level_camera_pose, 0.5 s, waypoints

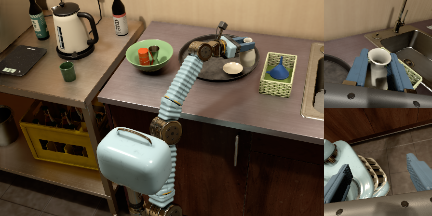R 214 1200 462, 15 64 75, 94 14 -30, 94. L 273 887 1352, 87 19 45, 46 1 -89, 34. Camera 2053, -5 66 75, 100 7 0
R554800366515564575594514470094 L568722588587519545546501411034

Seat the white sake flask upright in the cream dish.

L558735607575525561563501422025
